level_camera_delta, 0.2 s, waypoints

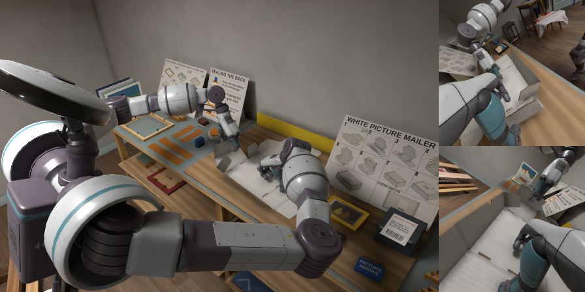R 145 912 1017, 3 100 0, -61 2 79, 53, tips 21 -3 150, 25 87 135, 8 54 93. L -32 832 1198, -8 99 12, -62 -15 77, 36, tips 21 -17 145, 24 -93 138, 9 -54 92. Base. Camera 938, -5 57 82, 100 9 0

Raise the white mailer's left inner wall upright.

R497521503506498507473t503528484i500501500m500500500 L502503502500500500511t502510507i498493513m500500500
